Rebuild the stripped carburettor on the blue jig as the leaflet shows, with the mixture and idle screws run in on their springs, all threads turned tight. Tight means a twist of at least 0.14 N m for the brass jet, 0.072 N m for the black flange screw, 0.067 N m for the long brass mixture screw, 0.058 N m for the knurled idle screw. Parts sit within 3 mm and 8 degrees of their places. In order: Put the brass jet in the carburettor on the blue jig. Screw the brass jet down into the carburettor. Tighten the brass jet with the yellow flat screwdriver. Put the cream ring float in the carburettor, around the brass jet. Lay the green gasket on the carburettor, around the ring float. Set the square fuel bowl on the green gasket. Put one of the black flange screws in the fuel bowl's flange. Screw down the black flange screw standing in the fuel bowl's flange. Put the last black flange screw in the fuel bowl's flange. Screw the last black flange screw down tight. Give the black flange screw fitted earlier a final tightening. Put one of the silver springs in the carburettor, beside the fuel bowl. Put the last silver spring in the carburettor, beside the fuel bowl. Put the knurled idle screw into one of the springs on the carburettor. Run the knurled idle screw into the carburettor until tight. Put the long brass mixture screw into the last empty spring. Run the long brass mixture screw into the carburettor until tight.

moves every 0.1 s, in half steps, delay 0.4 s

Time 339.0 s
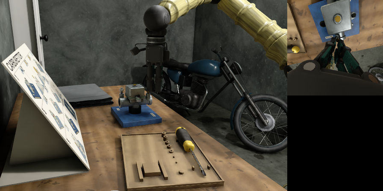C517 R509558470500600501519499598008e580467562

R495500515500396500500
R492500516500398500500
R487500515500398500500e490544525
R486500511500400502486e488542519
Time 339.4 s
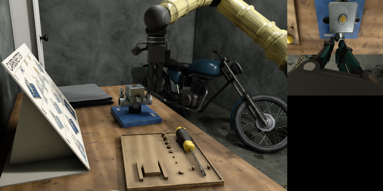C517 R509557472500600500494500600014e580470565

R495502503500458502500
R507500494500540500500
R513498487500590500500
R512498483500604498500
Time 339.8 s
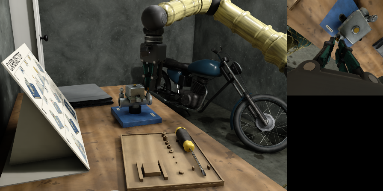C517 R507557476500600500420500560014e579480571

R510498481500604498500
R506498480500604498500
R501498479498604500500
R497498478498604500500
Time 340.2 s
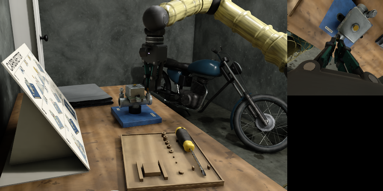C517 R508558475499600500434500575008e579479570

R497498486500568500510
R500498502500484500505
R504498516498418500500
R502502524498394500500
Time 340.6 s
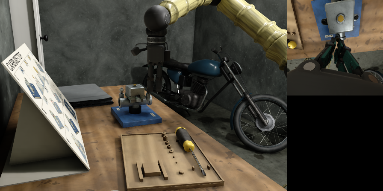C517 R509558471500600500517500599008e580469563

R496500519500394502500
R494500516502396501500e491548531
R491498514502398500500
R485502516500398500500
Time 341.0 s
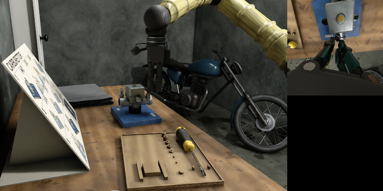C517 R509557471500600500507500600013e580469563

R486502510500412500500
R493498504500450500500
hold
hold
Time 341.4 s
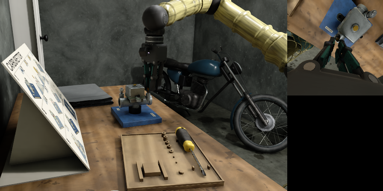C517 R507557476500600500427500569013e579479570

hold
R507500494500542500487
R514500489502584500500
R517498484502600500500
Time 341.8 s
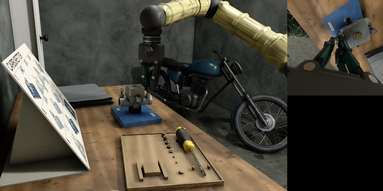C517 R506557477500600500409500542013e578483572

R512498483500602500500
R508498482498602500500e507464476
R506498480498604500500e504464472
R501498479498608499500
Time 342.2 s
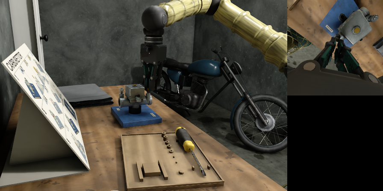C517 R507558476500600500427500568008e579479571

R497498480498602499510
R498498492500534500505
R504500509500448500500
R505500521498404500500
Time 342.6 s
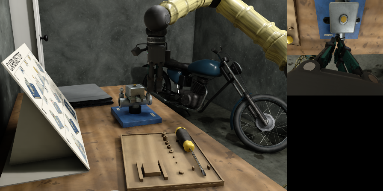C517 R509558471500600501505499600008e580471565

R499500523498396500500
R494500518500396502500
R491500514502396501500
R489500515502398500500
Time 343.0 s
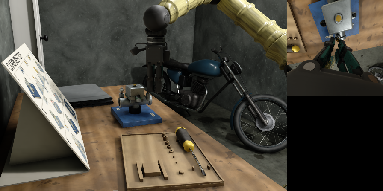C517 R509558471501600501508499600013e580468562

R486500511500398500500
R491500506500442500487
R505500497500524500500e501498498
R513498487500582500500
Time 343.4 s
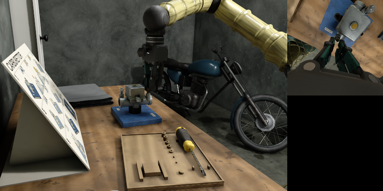C517 R508557475500600500436499577013e579477570

R512498483500604500500
R510498481500606500500
R506498480498606500500
R501498479498606500500
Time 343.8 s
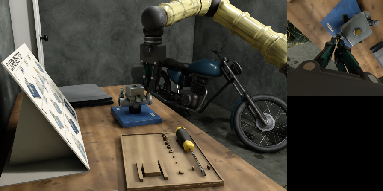C517 R507558476500600500424500565008e578481572

R497498478498606499500
R496498484500580500510e500468473
R498498500500502500506e499504504
R501498514500428500500
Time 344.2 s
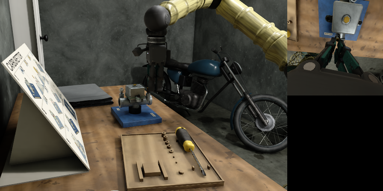C517 R509558472500600501493499600008e580472566

R501502520500398502500
R498500519500396502500
R495498515500396500500
R492500516500396500500
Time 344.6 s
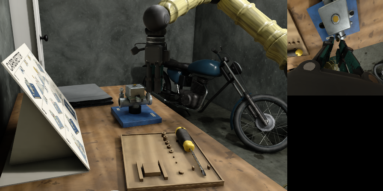C517 R509557470501600501520499598014e580467561

R487502515500396500500
R486500511502406500486
R496498501502474500500
R510500491500554500500
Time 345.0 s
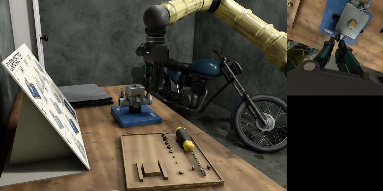C517 R508557474500600500453500588014e579476569

R513500485500596500500e507472486
R512500483500606500500
R507500480498604500500
R505500478498604500500
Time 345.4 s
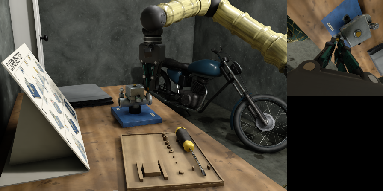C517 R507557476500600500418500557008e578482572

R499500480498606500500
R497500478498608499510
R496500491500552500505
R499498506500464500500
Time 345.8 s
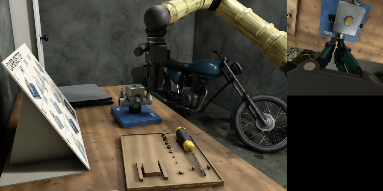C517 R509558473500600501471499596008e580474567

R504498518500410500500
R501500522500396500500
R496500519500396500500
R492500516500396502500
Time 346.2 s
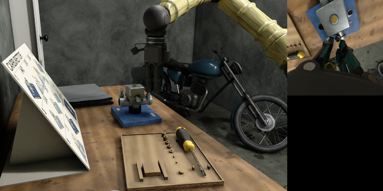C517 R509558469500600501534499594018e580466560

R489500515500398502500
R487500513502398500500e488540519
R489500507502428500487
R501500498500508500500
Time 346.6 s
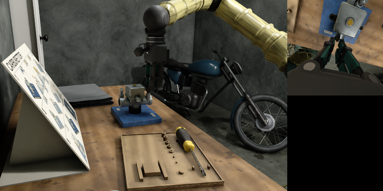C517 R508557474500600500455500589013e580475568

R514498489500576500500
R513498485500602500500
R510498481498604500500
R507498480498604500500
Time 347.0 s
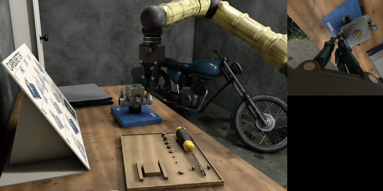C517 R506558476500600500413500550008e578483572

R503498479498604499500
R499498480498606499500
R496498482498594500510e501464469
R499500496500518500505e500498498
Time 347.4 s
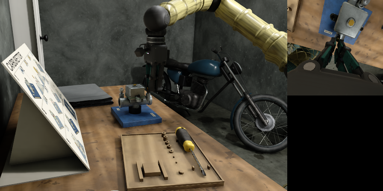C517 R509558473500600500470499595008e579476568

R503500512500436500500
R503500522500402500500
R499500521500396500500
R495500515500396502500
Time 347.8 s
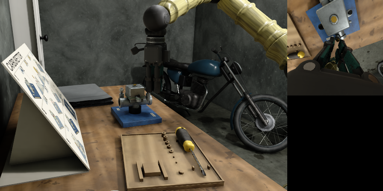C517 R509557469500600501536499593018e580466561

R491500514500396502500
R487500515500396500500
R486500511502400500487
R495500503502458500500
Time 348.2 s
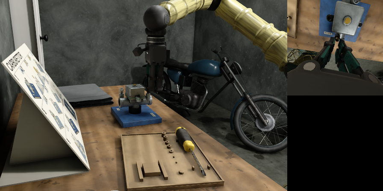C517 R509557473500600500475500597013e580474567

R507500494500542500500e501492498
R513498487500590500500
R512498483500602500500
R510498481498604499500
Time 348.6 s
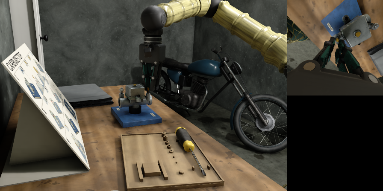C517 R506558476500600500413500548009e578482572

R506498480498604499500
R501498479498604500500
R497498478498608500500
R497498486498568500510
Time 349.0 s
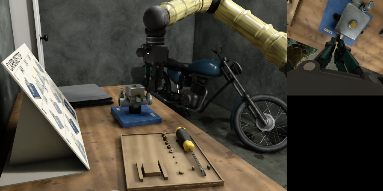C517 R509558474500600501459499591008e579477569

R501498504498482500506
R504498516499418502500
R501500520499396502500
R496500519500396500500e495552538
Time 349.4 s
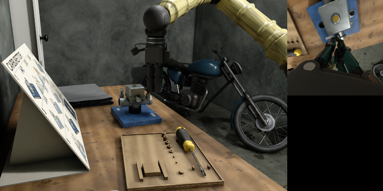C517 R509558470501600501533498594008e579467561

R494500516500398500500
R490500517500398500500
R487500513502398500500
R488500509502410501500
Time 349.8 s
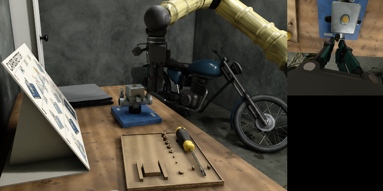C517 R509557473500600500477500597014e580473566

R493500504500448500500
R498498500500484500500
hold
hold
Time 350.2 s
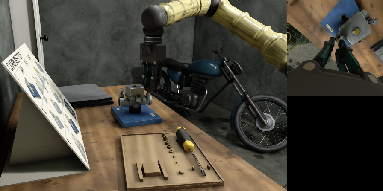C517 R506558476500600500416500555014e578482572

R509500494500544500486
R514500490498586500500
R515498484498600500500
R512498483500600498500
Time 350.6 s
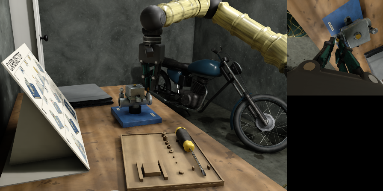C517 R506557476500600500409500542014e577483572

R508498482498600499500e505466476
R506498480498602499500e502468475
R501498479498604499500
R497498480498602499510
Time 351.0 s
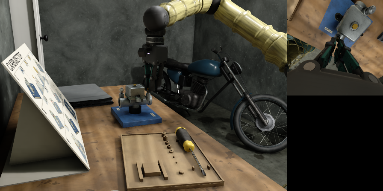C517 R508558474499600500449499586008e579479570

R498500492500542500505
R502500508500456500500
R502500518500408500500
R501500520500396500500
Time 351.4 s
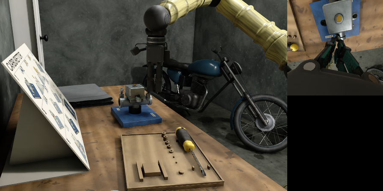C517 R509557470500600500523500597008e580470564

R496498517500396502500
R492500516500396500500
R488500517500396500500
R487500513500398500500
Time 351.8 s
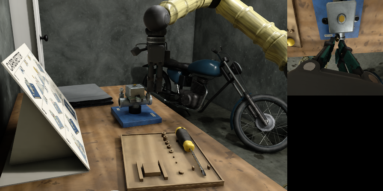C517 R509558472500600500491500600013e580472565

R491498506500436502487
R503500495500516500500e498500499
R513500487500578500500
R512500483500602500500
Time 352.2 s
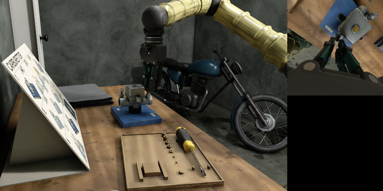C517 R507557476500600500424500565013e579480571

R510500481500606498500
R506500480500604498500
R503500479500604498500
R499500480498604500500
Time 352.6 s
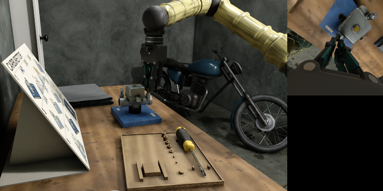C517 R508558475499600500437500578008e578481572

R496500482498586500510e502468473
R500500498500510500505e498504500
R503498514500432500500
R501500520500400500500
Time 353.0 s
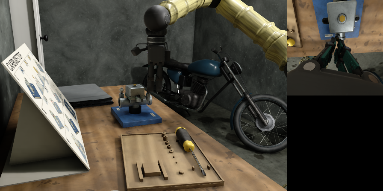C517 R509557471500600500511499599008e579471565

R498500519500396500500
R494500516500396500500
R492500516500396502500
R487500515500396502500
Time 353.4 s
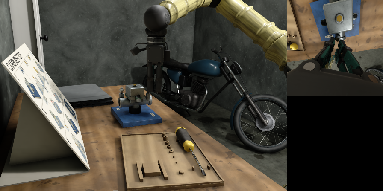C517 R509557472500600500502500600013e579471564

R486498511502404500487
R497500503502468500500
R508500492500548500500
R513500487500592500500e507474488
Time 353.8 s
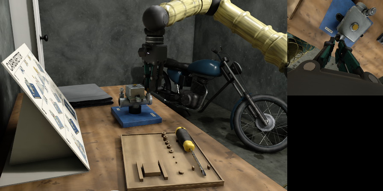C517 R508558475500600500431500572013e579480571

R512500483500602500500
R510500481498604500500
R506500480498604499500
R501498479498604499500
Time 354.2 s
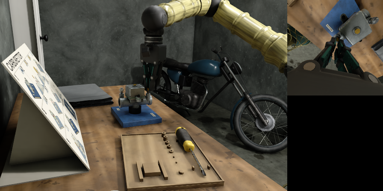C517 R507557476500600500423500563008e578482572

R497498478500606498500
R497500488500560500510
R501500504500474502506
R502500516500414502500
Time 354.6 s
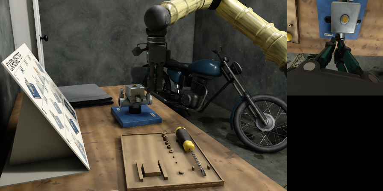C517 R509558472500600500489500599008e579474567

R501500520500396500500e495552540
R496500519500396500500
R494500518500396500500
R490498517500396500500
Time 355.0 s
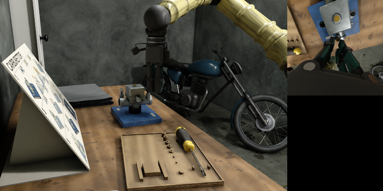C517 R509557471500600500515500599014e580469563

R487500513502396500500
R488500509502422501486
R500500498500498500500
R512498489500570500500
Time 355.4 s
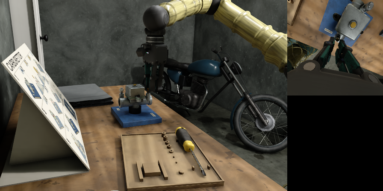C517 R508558475500600500440500580014e579479570

R515498484500600500500
R512498481498604500500e506468482
R507498480498604500500
R503498479498604499500
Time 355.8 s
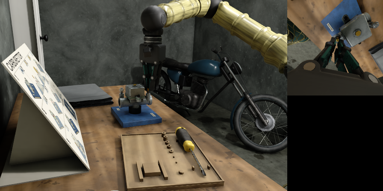C517 R507558476500600500421500561008e578483572

R499498480498606499500
R497498480498598500510
R499498494500528500505
R502498510500442500500
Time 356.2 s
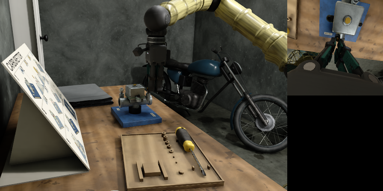C517 R509558472500600500487500599008e579475568

R501502520498402500500
R499502523500396500500
R496500517500396502500
R493498514500396502500e492546527
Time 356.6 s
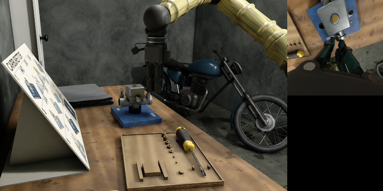C517 R509557469500600501532499595013e579468562

R489500515502398500500
R485502514502400500500
R493500504500446500487
R507498494500528500500
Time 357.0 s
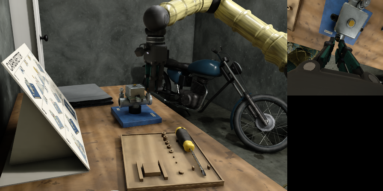C517 R508558474500600500459500591013e579477569

R514498489500584500500
R513498485500602500500
R510498481498604500500
R507498480498604499500
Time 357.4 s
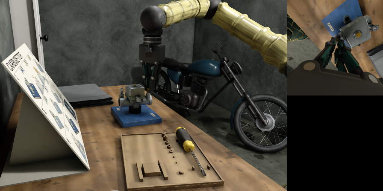C517 R506558476500600500415500552008e577484573

R503498479498604499500e502464473
R499498480498606499500
R498498484498580500510
R500500500500502500505
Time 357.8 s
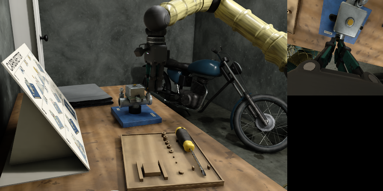C517 R509558473500600500474499596008e579477569

R503500514500430500500
R501500520500400500500
R498498519500396500500
R495500515500398500500
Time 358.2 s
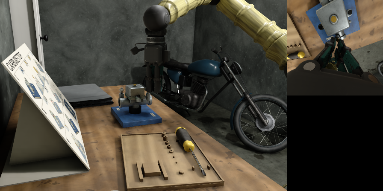C517 R509557469500600501534499594015e579468562

R492500516500398502500
R487500515500400502500
R486500511500404500500e489536515
R491500504502438500500e490526509
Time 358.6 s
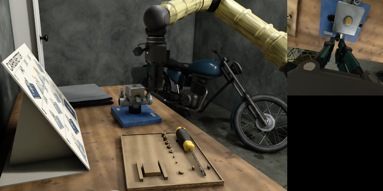C517 R509557473500600500464500593013e579476568

R496500501502476500500e497508503
hold
hold
R507500494500542500487
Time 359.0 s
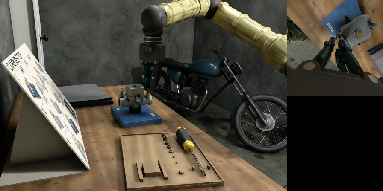C517 R506558476500600500412500547013e578484573

R514500489498586500500
R515498484498600500500
R512498483500602500500
R507498480500602498500
